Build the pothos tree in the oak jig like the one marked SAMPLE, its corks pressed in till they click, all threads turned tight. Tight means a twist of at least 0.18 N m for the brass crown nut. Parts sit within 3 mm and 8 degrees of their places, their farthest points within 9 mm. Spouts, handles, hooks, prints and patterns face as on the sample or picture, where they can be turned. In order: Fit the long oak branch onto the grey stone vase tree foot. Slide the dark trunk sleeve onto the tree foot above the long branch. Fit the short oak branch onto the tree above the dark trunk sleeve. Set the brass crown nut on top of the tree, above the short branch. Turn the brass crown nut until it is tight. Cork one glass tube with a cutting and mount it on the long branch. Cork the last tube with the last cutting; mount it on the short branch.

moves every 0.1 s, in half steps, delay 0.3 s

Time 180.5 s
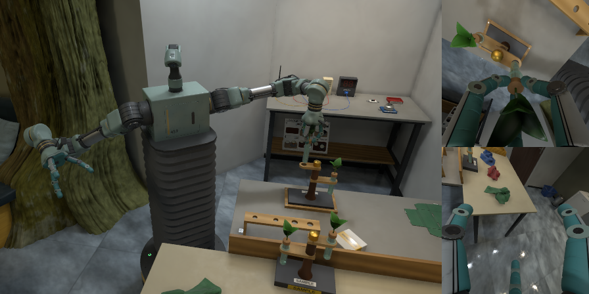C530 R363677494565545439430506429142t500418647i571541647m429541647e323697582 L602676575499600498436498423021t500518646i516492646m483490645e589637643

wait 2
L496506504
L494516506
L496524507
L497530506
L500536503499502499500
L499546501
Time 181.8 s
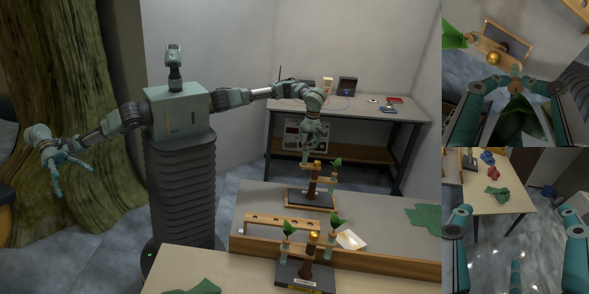C530 R363677494565545439430506429142t500418647i571541647m429541647e323697582 L602687576500600498436498423021t500518646i516492646m483490645e589641645

L499540501
L499520501
L499508501
L499500501
hold
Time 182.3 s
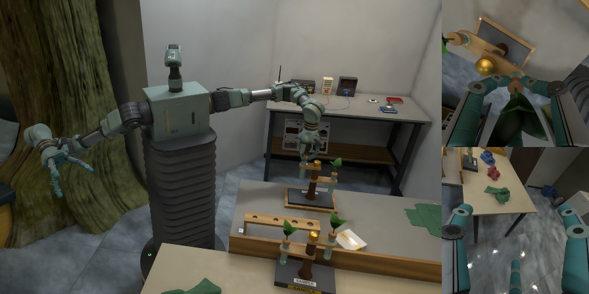C530 R363677494565545439430506429142t500418647i571541647m429541647e323697582 L602700576499600497436497423021t500519646i516492646m483490645e589645647

Lt500485492i480512488m519511489
Lt500483491i477513486m521512487
Lt500491496i488507494m511506494
Lt500500501i500501500m501500500
Lt500502500i501499500m499499500
Lt500503500i502499500m498499500
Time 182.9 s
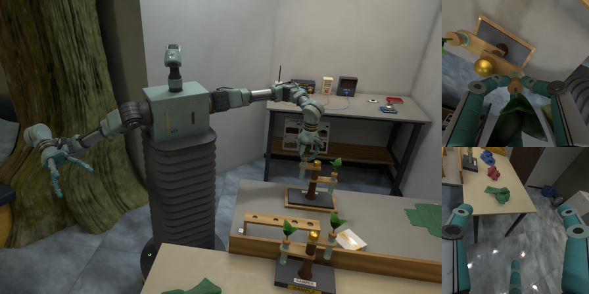C530 R363677494565545439430506429142t500418647i571541647m429541647e323697582 L602701576499600497436497423021t500518646i516492646m483490645e589645647

Lt500504500i503499500m497499500
Lt500508500i508495500m493496500
Lt500514500i514492500m485492501
Li512493500m489494501
Lt500508500
Li503498500
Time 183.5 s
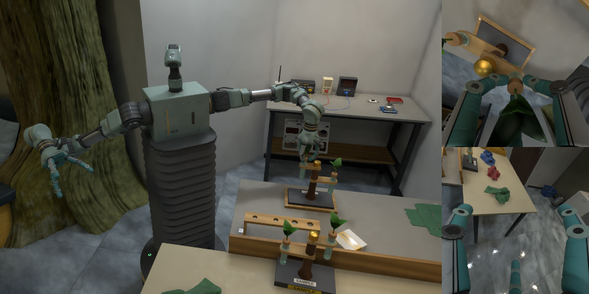C530 R363677494565545439430506429142t500418647i571541647m429541647e323697582 L602701576499600497436497423028t500522647i519490647m480488646e589645647

hold
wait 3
L499486501
L499472501
L499446501
L499426501
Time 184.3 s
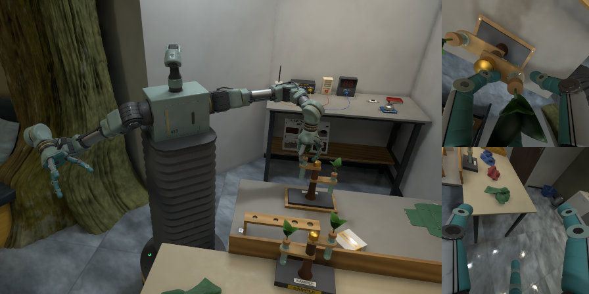C530 R363677494565545439430506429142t500418647i571541647m429541647e323697582 L602701576499600496436497423056t500536647i531482647m469482647e589645647

L499402501
L499388501
L494384497
L486392492
L467416473e500452460
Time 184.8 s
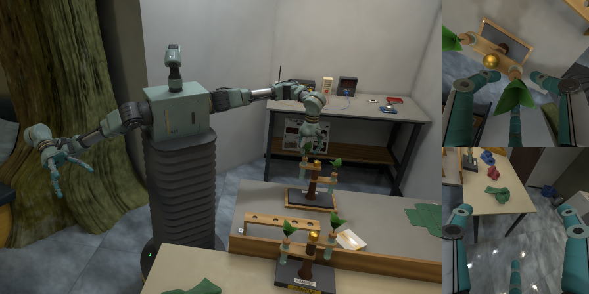C530 R363677494565545439430506429142t500418647i571541647m429541647e323697582 L602688576499600496436497423056t500536647i531482647m469482647e589643646

L448442453e500454452
L428468436
L418482427
L418490427
L425492434
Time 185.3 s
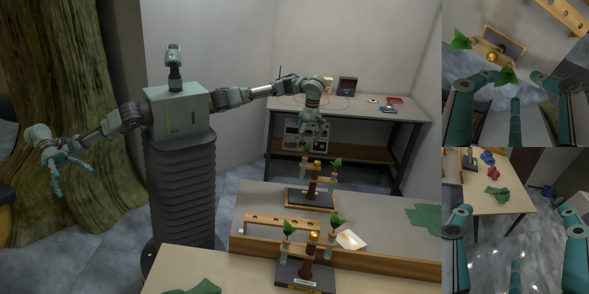C530 R363677494565545439430506429142t500418647i571541647m429541647e323697582 L597670571499600496436497423056t500536647i531482647m469482647e589634640

L441492449
L458494466
L477496483
L490498493
hold
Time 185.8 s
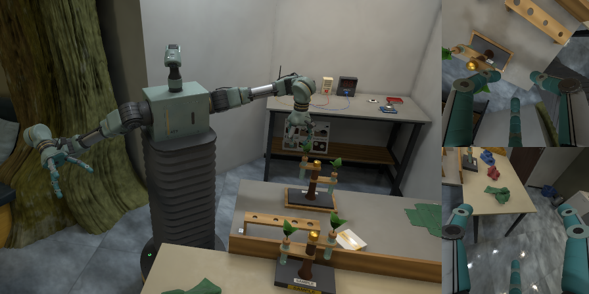C530 R363677494565545439430506429142t500418647i571541647m429541647e323697582 L581669557499600497436497423056t500536647i531482647m469482647e589629627

hold
hold
hold
hold
hold
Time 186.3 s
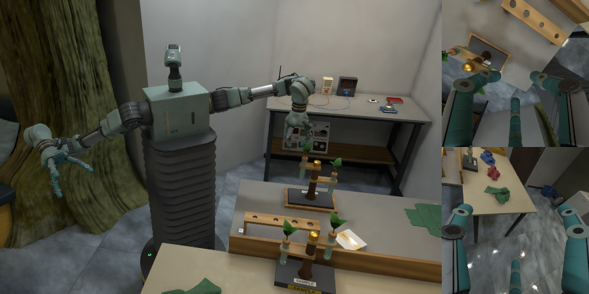C530 R363677494565545439430506429142t500418647i571541647m429541647e323697582 L580669555499600496436497423056t500536647i531482647m469482647e589628625

hold
hold
hold
hold
hold
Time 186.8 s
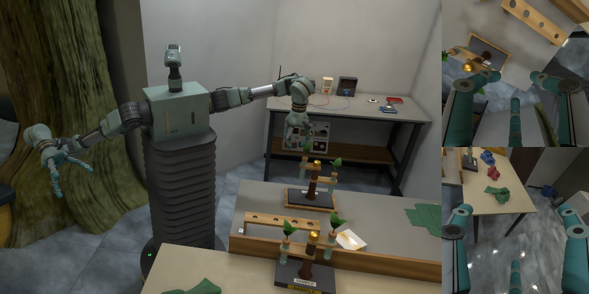C530 R363677494565545439430506429142t500418647i571541647m429541647e323697582 L580669555499600496436497423056t500536647i531482647m469482647e589628625

done
